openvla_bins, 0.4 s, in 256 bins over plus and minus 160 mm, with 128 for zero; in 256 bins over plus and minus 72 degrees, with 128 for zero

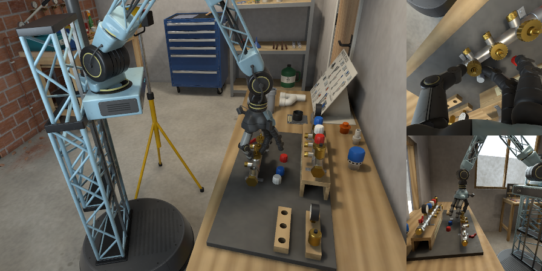R 196 60 1083, 6 86 51, 84 -32 45, 31, tips 0 -28 176, 30 96 176, 0 26 178, -30 98 176. Base. Camera 733, -7 -86 -51

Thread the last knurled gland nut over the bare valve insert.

128 130 130 130 157 145 27 128 128 128 128 128 128 128 128 128 128 128 128 128 128 128
